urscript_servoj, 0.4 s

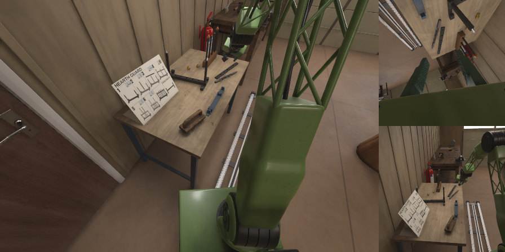R joints 7 24 115 2 -1 -159, 873 -103 1063, 66 -8 -75, 40 88 25, 63. Torso joints 573. Base. Camera 15 190 1488, 62 -4 -78, -6 -100 0
servoj([0.1264, 0.4235, 2.0111, 0.0271, -0.0175, -2.7746])
rq_move(102)
set_torso([0.573])
set_base([0.000, 0.000, 0.0000])

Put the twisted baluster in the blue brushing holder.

servoj([0.1485, 0.5713, 1.7916, 0.0095, 0.2529, -2.6560])
rq_move(173)
